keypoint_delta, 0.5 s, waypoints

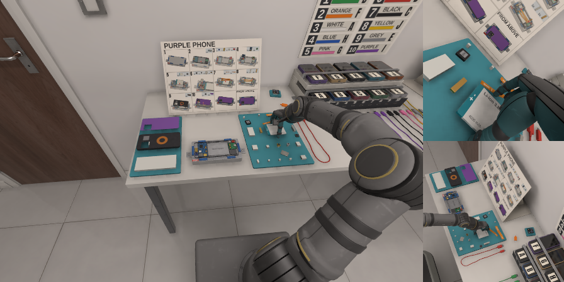R 262 533 552, 0 100 0, -10 0 100, 49, tips 13 -2 105, 13 82 105, 5 36 62. Base. Head -5 48. Camera 556, 0 74 67, 100 0 0

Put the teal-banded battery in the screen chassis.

R500500500499500512501500488t500508500i500492500m500500500 B500500500 E499500
